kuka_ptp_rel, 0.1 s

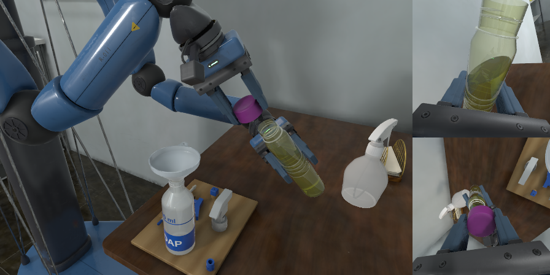R joints -25 24 111 9 -101 -86, 567 52 269, 43 37 -82, -77 -32 -55, 46. L joints 7 12 75 87 -51 51, 661 108 145, 71 -70 -9, -59 -52 -62, 51. Torso joints 645. Base. Camera 721 -364 444, -44 77 -47, 87 49 0

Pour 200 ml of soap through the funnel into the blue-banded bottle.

R: PTP_REL {A1 1.22, A2 0.57, A3 -1.41, A4 2.04, A5 -0.84, A6 4.60}
R: GRIP(37.4)
L: GRIP(42.3)
